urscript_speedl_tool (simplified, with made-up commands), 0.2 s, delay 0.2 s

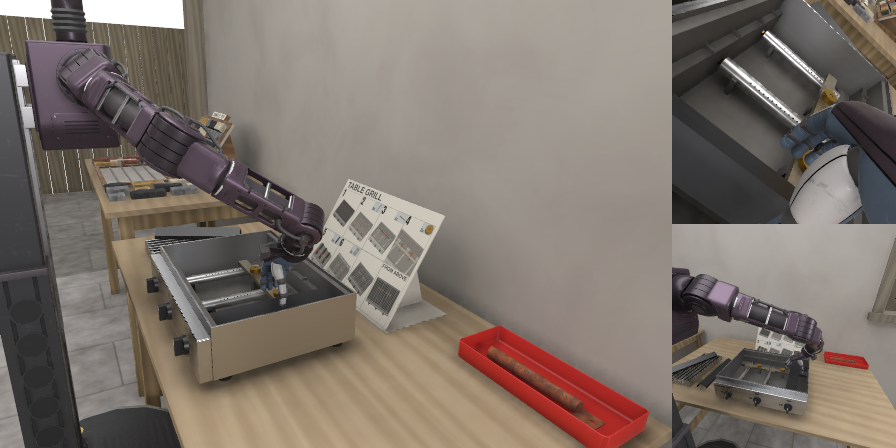R -115 434 870, -5 100 -4, -51 1 86, 71, tips 12 -3 104, 18 81 105, 4 81 105, -10 81 102, -23 81 89. Base. Camera 537, 1 31 95, 100 -3 0

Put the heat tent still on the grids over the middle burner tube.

speedl(in_tool([-0.003, 0.221, -0.025, 0.00, 0.00, 0.14]), a=5)
rq_move(30)
set_thumb([0.000, 0.000, 0.000])
set_index([0.000, 0.000, 0.000])
set_middle([0.000, 0.000, 0.000])
set_ring([0.000, 0.000, 0.000])
set_little([0.000, 0.000, 0.000])
set_base([0.000, 0.000, 0.00])
